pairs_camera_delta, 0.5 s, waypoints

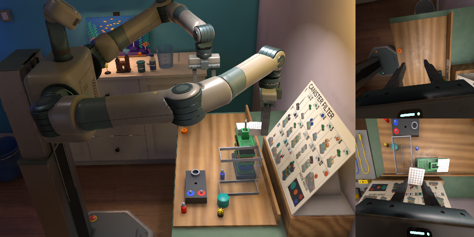R 308 32 1186, 5 86 52, 18 -52 84, 46. L 117 -119 1471, 5 85 52, 100 -4 -3, 63. Base. Camera 1720, -5 -85 -52

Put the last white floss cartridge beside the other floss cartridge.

R: position x=-21 y=+2 z=+44 rotation rx=-0.3 ry=-8.3 rz=-5.1 grip=-4 | L: position x=+0 y=+0 z=+0 rotation rx=+0.1 ry=+0.0 rz=+0.0 | base forward=+0 left=+0 turn_left=+0.0
